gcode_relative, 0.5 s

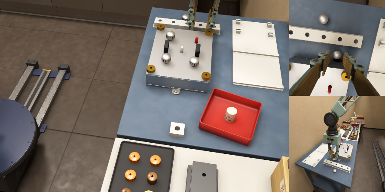R 956 219 48, 0 0 -100, 100 0 0, 42. Camera 916 -806 782, -10 66 -74, 99 17 1

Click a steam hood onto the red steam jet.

G91 G1 X0.0 Y-0.1 Z-22.5
